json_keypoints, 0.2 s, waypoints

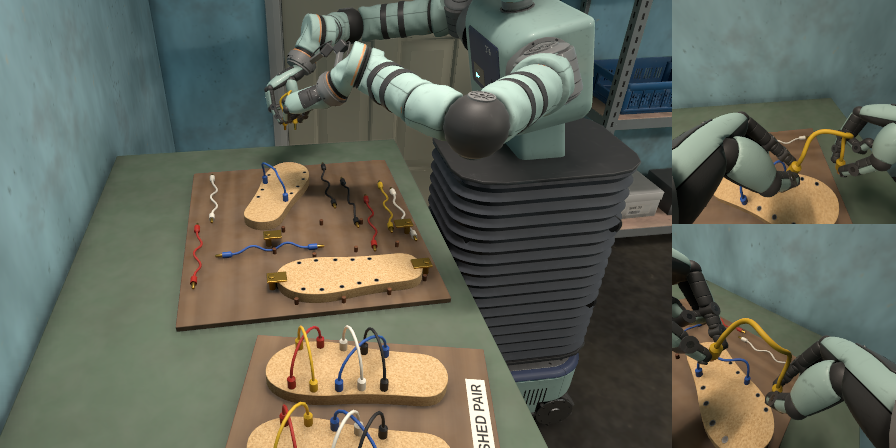R 568 27 145, -5 48 -87, 99 12 1, 1, tips 13 29 104, 13 48 105, 6 37 58. L 550 98 176, 14 -65 -75, -96 -27 6, 1, tips 8 -28 104, 14 -46 106, 6 -38 55. Base. Camera 593 1162 632, -10 -82 -56, -99 12 0
{"right": {"points": [574.0, -31.1, 250.1, 557.8, 25.7, 145.1, 578.3, 28.1, 145.3], "thumb": [12.7, 29.1, 103.9], "index": [13.4, 47.5, 105.2], "middle": [5.7, 37.2, 57.8]}, "left": {"points": [533.6, 175.6, 266.0, 539.8, 94.9, 176.8, 560.2, 100.6, 175.6], "thumb": [7.6, -27.8, 104.1], "index": [13.5, -45.7, 106.0], "middle": [5.5, -37.5, 54.6]}, "base": [0.0, 0.0, 0.000]}

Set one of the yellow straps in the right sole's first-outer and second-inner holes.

{"right": {"points": [595.1, -31.4, 224.2, 569.1, 33.7, 126.3, 589.1, 38.6, 126.4], "thumb": [13.8, 39.7, 100.5], "index": [15.4, 37.3, 100.7], "middle": [5.7, 37.2, 55.6]}, "left": {"points": [525.1, 177.0, 228.9, 535.1, 87.0, 149.6, 554.1, 92.9, 147.8], "thumb": [10.2, -36.3, 101.8], "index": [14.7, -37.6, 103.2], "middle": [5.5, -37.5, 54.7]}, "base": [0.0, 0.1, 0.000]}
